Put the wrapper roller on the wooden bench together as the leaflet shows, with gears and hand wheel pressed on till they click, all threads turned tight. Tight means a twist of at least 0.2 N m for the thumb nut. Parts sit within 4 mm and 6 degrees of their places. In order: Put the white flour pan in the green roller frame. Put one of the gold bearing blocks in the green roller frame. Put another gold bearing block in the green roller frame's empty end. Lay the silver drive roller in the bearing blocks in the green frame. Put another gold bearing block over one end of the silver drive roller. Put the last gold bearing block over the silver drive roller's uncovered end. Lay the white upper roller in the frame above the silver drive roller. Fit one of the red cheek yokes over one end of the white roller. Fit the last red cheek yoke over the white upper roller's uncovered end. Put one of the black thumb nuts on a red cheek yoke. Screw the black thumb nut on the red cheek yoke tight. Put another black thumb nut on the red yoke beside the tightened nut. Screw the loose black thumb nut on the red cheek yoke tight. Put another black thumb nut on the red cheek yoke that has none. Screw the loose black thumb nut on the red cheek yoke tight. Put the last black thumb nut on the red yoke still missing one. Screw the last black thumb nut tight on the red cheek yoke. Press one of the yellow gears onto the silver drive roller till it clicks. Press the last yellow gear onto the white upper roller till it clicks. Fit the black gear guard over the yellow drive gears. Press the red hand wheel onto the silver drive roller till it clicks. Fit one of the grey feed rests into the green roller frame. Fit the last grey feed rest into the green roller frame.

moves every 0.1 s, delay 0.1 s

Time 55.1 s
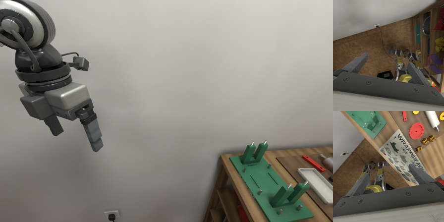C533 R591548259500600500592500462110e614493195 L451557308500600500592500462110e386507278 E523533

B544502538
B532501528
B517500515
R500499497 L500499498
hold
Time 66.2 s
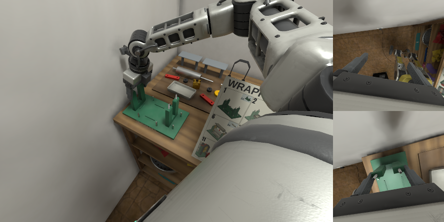C551 R472605362480597512556501583080e551527343 L406551224500600500576500565110e404500152 E460551

R523502510500507497500
hold
R516503511502503496460 L502499501
R502501503500501499460 L501499501
R498499499500500499460
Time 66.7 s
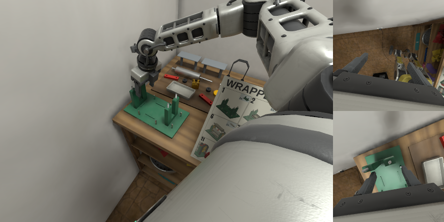C551 R478606364483598512562501578052e553527342 L406550224499600500576500565110e403500152 E460551

R498499498501500499464 L499500498
R499500500 L500500499
R501501501500500500500 L500500501
hold
hold
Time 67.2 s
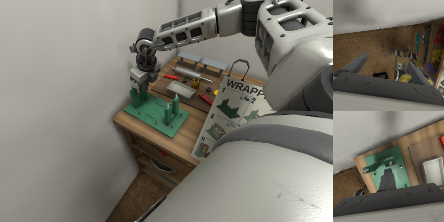C551 R478605364484598513563500578000e553527342 L406551224500600500576500564110e404500152 E460551

R504502498498499497500
R509505496496499494500
R513507494494498491500
R516508493492498489500
R517509492491498487500
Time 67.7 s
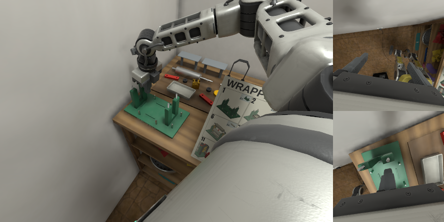C551 R482608362494600506561499579000e550527342 L406551224500600500576500565110e404500152 E460551

R518509491491498486500
R519509490490497487500
R521510490490497487500
R524513489490498487500
R525515487491498488500
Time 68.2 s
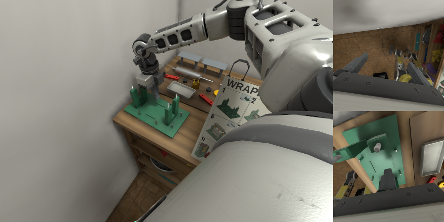C551 R493613357518598488557499582000e545530343 L406551224500600500576500565110e404500152 E460551

R524516486494498492500
R521515487497499496500
R516512490
R510509493
R505505496
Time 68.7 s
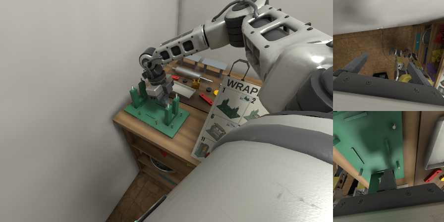C551 R503620351529594481555500583000e547533342 L406551224500600500576500565110e403500152 E460551

hold
R500500500
hold
R501500500
R503500499
R505500497
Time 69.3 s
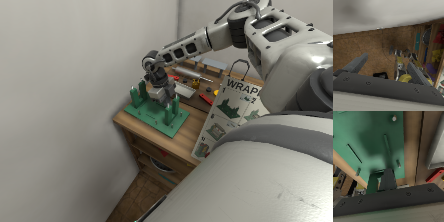C551 R505621350528594481555500583000e549534342 L406551224500600500576500565110e404500152 E460551

R506500496
R507500496
R509500495e507497499
R511501492e508495499
R514502491
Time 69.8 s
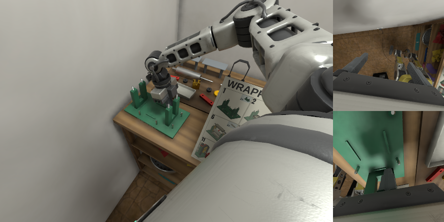C551 R506621349526595483555500583000e553532342 L406551224500600500576500565110e404500152 E460551

R518503489
R521503487
R522504486 L502499499
R522505487
R520505488
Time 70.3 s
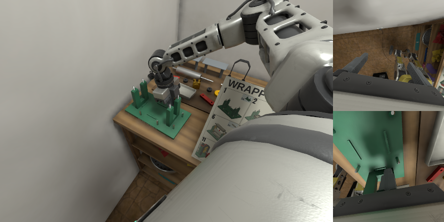C551 R508620348523596484555500583000e556531341 L406551224500600500576500564110e404500152 E460551

hold
L502499498
R515504489
R514504490
hold
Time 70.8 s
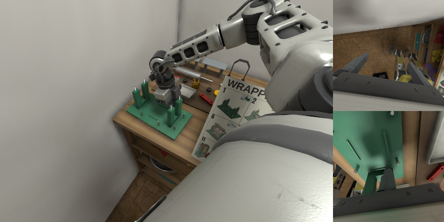C551 R509620347525595484555500583000e556531341 L406551224500600500576500565110e404500152 E460551

hold
R514503491
R515503490
R517504488
R520504487
R521504487
R521504486
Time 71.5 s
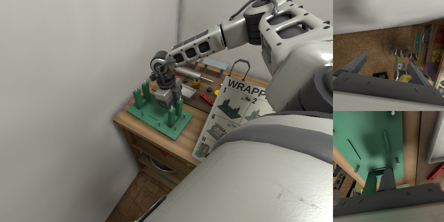C551 R510620346524596484555500583000e559531340 L406551224500600500576500565110e404500151 E460551

R520504486
hold
hold
hold
R515504490
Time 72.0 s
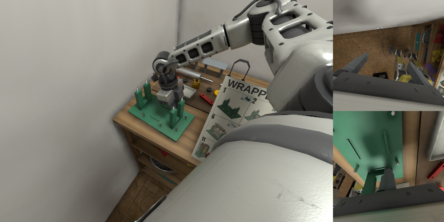C551 R512620345524596484555500583000e559531340 L406551224500600500576500565110e404500152 E460551

hold
hold
R507502495498500498500
R499499500500500500500
R495493504501500501500
R491486508501500501500
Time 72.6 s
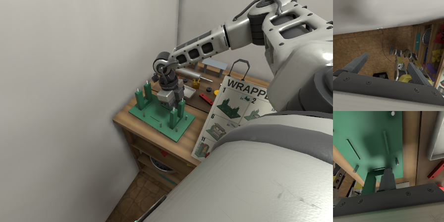C551 R511620346524596484555500583000e559531341 L406550224500600500576500565110e403500152 E460551

R490478510502501503500
R492470511504501505500
R494465512505502507500
R494464512505502507500
R495468511504501506500
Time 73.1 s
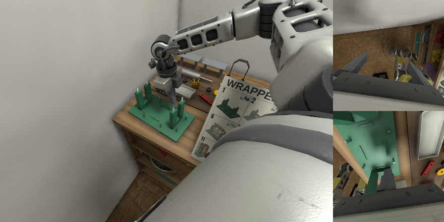C551 R507607351516598489557500582000e563527340 L406550224500600500576500565110e404500152 E460551

R496474509503501505500
R498485505502501503500e504492498
R499494502e502495499
hold
hold
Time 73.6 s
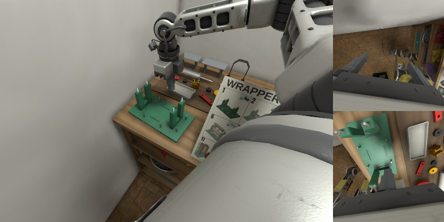C551 R505596355508599494558500581000e567523338 L406551224500600500576500565110e404500152 E460551

R501502503501509500540
R503504506502520500540
R505505510502530499540
R507505512503537499540
R507506513504541499540
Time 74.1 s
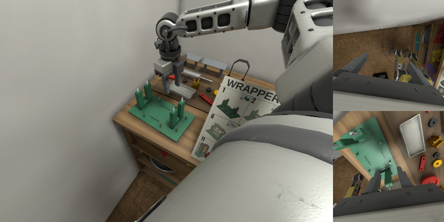C551 R507597358507600494582497557062e569524338 L406550224500600500576500565110e404500152 E460551

R508507514504543499514e502499499
R508507515504544499500
R507506515504544500500
R508506514503544500500
R508506514503545500500
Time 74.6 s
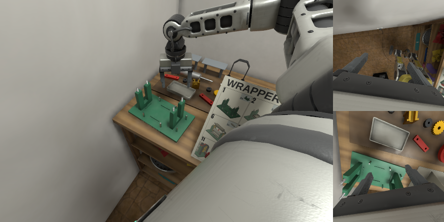C551 R511601366505600496598495480090e570525337 L406550224500600500576500564110e404500152 E460551

R508507514503545500500
R508507515503544500500
R507506515502544500500e499499500
R507506514502545500500
R507506514502545500500
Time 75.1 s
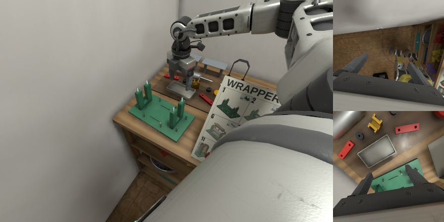C551 R515604374502600498550497413090e570526337 L406550224500600500576500565110e404500152 E460551

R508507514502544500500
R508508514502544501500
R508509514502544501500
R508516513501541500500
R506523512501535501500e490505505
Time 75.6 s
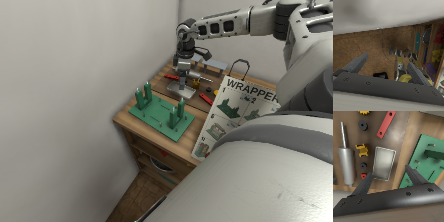C551 R520609381500600500470500405090e569528337 L406550224500600500576500565110e404500152 E460551

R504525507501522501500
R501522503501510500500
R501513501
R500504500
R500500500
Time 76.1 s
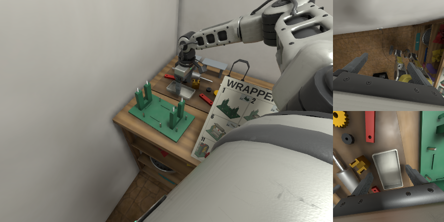C551 R521619384500600500444500417090e566531339 L406551224500600500576500565110e404500152 E460551

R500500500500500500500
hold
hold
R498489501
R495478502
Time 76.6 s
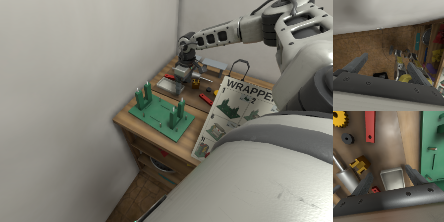C551 R521619384500600500444500417090e566530338 L406551224500600500576500565110e403500152 E460551

R484475508
R474481514
R470499516
R474517514
R485523508
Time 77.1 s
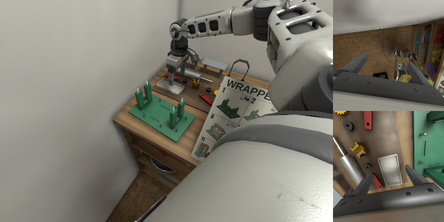C551 R510612390500600500444500417090e554531342 L406551224500600500576500565110e404500152 E460551

R495520504500500501500
R499511501
R500504500
hold
hold
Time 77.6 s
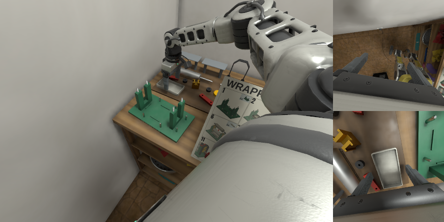C551 R507619391499600500444500417090e551534342 L406551224500600500576500565110e404500152 E460551

R501507500500500499500
R502514500
R502516499
R501512500
R500507500
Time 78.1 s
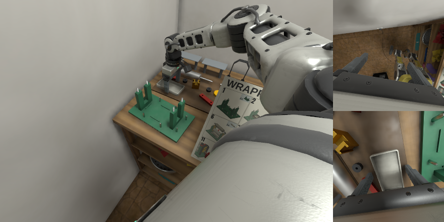C551 R508624391500600500444500417090e550537342 L406551224500600500576500565110e404500152 E460551

R500502500
hold
hold
R500500500500500500476
hold
R500500500500500499500
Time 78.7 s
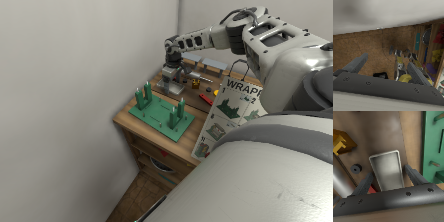C551 R508626391500600500444500417069e549538342 L406551224500600500576500565110e403500152 E460551

hold
hold
R500499500500500500496
R500492500
R500482500
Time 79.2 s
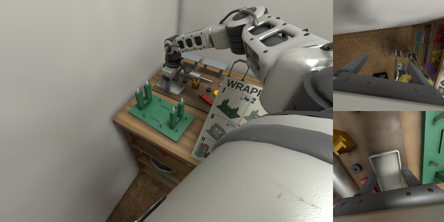C551 R508624391501600500444501417069e549537342 L406551224500600500576500565110e403500152 E460551

R500468498
R499457495
R496451485e519472497 Le500500501
R492450473499501500500
R489454462
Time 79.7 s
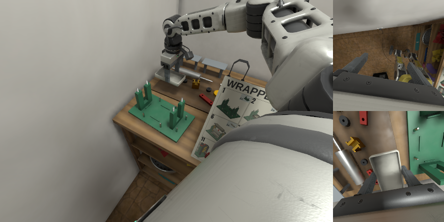C551 R506602385501600500444501417069e559525341 L406551224500600500576500564110e403500152 E460551

R488459456
R487466451500501500500
R486474448
R485491447499501500500
R486510450499501500500
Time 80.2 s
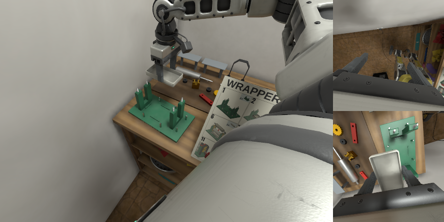C551 R499586359501600501442501418069e567519338 L406551224500600500576500565110e403500152 E460551

R489533463499501500500e493504503
R494550479
R497555492
R499552498
R500541500
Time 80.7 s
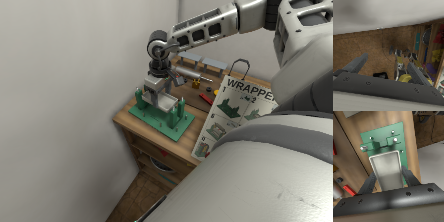C551 R496610348501600500442500419069e561525340 L406550224500600500576500564110e404500152 E460551

R501528500
R500514500
R500504500
hold
hold
hold
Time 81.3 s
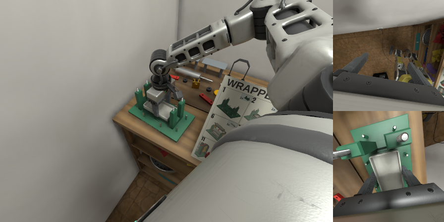C551 R496617348501600500442500419069e559528341 L406550224500600500576500565110e404500152 E460551

R500503500
R500507500
R500510500500500501500
R499511500
R500510500
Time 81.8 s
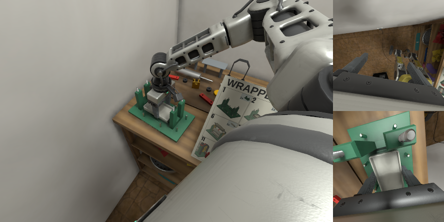C551 R496621348500600500442500419069e558530341 L406550224500600500576500565110e404500152 E460551

R499508500
hold
hold
hold
R500500500500500500513
hold
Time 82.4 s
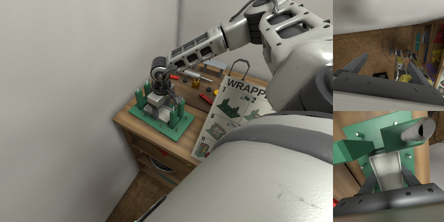C551 R496623348500600500442500419069e557531341 L406550224500600500576500565110e404500152 E460551

R500499500
R500497500
R500489500
R502480501500502500500e507489499
R515476506500511500500e519487494
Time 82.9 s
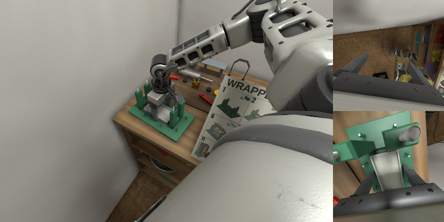C551 R496619348500600500441500419082e559529341 L406550224500600500576500565110e404500152 E460551

R531480513500522500500
R544488517500532500500
R553495518500538500500
R557499517500541500500
R559500516500541500500
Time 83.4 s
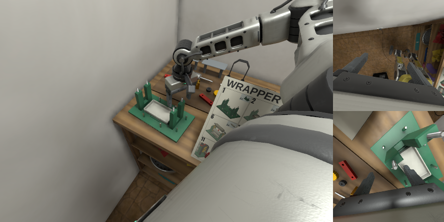C551 R520613356500600500406500467082e581528331 L406551224500600500576500565110e403501152 E460551

R559501513500542500500
R560501510500542499500
R560501507500542499500
R560501505500542500500
R560501502500542500500e526509464
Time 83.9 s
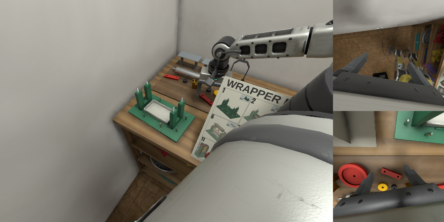C551 R549613361500600500407500537082e597530318 L406551224500600500576500565110e403501152 E460551

R560500500500543500500
R560500496500542500500
R561501494499542499500
R560501491499542499500e513505470
R558500489500541499500e512506468
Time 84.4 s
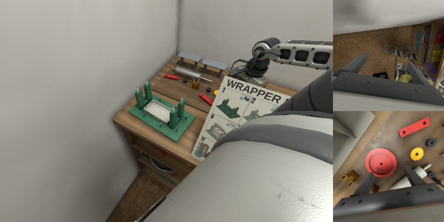C551 R585614359500600500470500595082e610534296 L406551224500600500576500565110e403500152 E460551

R554500488501538500500e509505473
R549500487500534500500e506505478
R537500489500526500500
R526501492500518499500
R514500496500509499500
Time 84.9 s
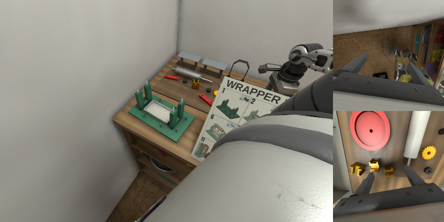C551 R608614353500600500525500597082e614537284 L406551224500600500576500565110e403501152 E460551

hold
hold
hold
R499500500500500500460
R499500500500500500460
R500500500500500500460
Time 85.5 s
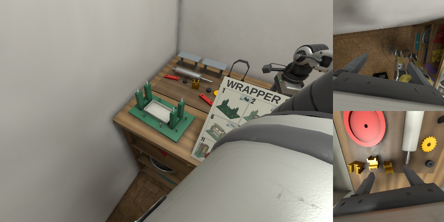C551 R609614353500600500528500596049e614536284 L406551224500600500576500565110e403501152 E460551

R500500500500500500485
hold
hold
R500503500
R500509500500499500500
R500513501
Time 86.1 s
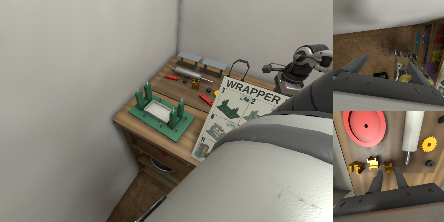C551 R609615353500600500528500596034e614537285 L406551224500600500576500565110e403501152 E460551

R500515501
R500514500
R500511500
R500507500
hold
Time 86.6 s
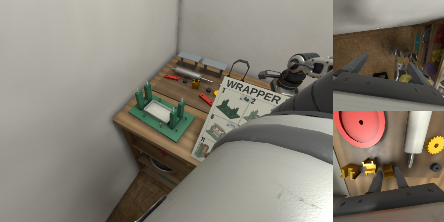C551 R609622353500600500527500596034e613537287 L406551224500600500576500565110e403501152 E460551

hold
hold
R500500500500500500486
hold
hold
R499501500
